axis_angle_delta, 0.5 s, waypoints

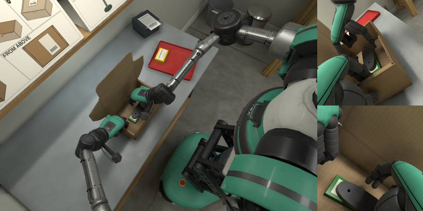R 469 46 48, 1 0 -100, 100 3 1, 52, tips 15 13 124, 24 81 126, 7 80 125, -10 40 62, -21 39 58. L 466 177 47, 2 -19 -98, -4 98 -19, 5, tips 15 -40 124, 24 -59 125, 6 -60 125, -10 -43 56, -22 -42 50. Base. Camera 227 320 814, 20 -38 -90, -83 -55 5

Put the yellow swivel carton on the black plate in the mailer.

right position: 0.1 -5.2 7.6; rotation: -0.95 0.16 -0.27 0.1; gripper: 6.2; thumb: 0.0 -0.5 0.0; index: 0.0 0.5 0.0; middle: 0.0 0.5 0.0; ring: 0.0 0.0 0.4; little: 0.0 0.0 0.1
left position: 0.0 0.0 0.0; gripper: 0.0; thumb: 0.1 -1.4 -0.5; index: -0.1 0.8 -0.3; middle: 0.0 0.7 -0.3; ring: 0.0 0.0 0.0; little: 0.0 0.0 0.0
